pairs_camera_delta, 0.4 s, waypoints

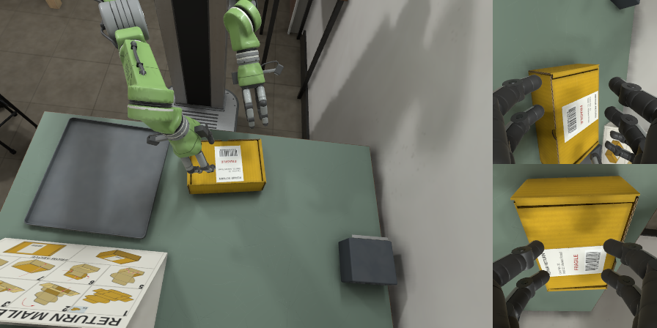R -111 -25 746, 26 35 90, -8 -92 38, 61, tips 19 -39 147, 18 38 147, -18 38 147, -18 -37 147. L 29 -126 788, 16 93 33, 6 32 -94, 69, tips 18 43 147, 18 -42 146, -18 -43 147, -18 43 147. Base. Camera 808, 10 -41 -91

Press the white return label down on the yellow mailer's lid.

R: position x=-64 y=-30 z=-17 rotation rx=-1.9 ry=-7.5 rz=+3.3 grip=-1 thumb thumb_x=+0 thumb_y=+1 thumb_z=+0 index index_x=+0 index_y=-1 index_z=+0 middle middle_x=+0 middle_y=+0 middle_z=+0 ring ring_x=+0 ring_y=+0 ring_z=+0 | L: position x=+0 y=+0 z=+0 rotation rx=+0.0 ry=+0.0 rz=+0.0 grip=+1 thumb thumb_x=+0 thumb_y=+1 thumb_z=+0 index index_x=+0 index_y=+0 index_z=+0 middle middle_x=+0 middle_y=+0 middle_z=+0 ring ring_x=+0 ring_y=+0 ring_z=+0 | base forward=+0 left=+0 turn_left=+0.0
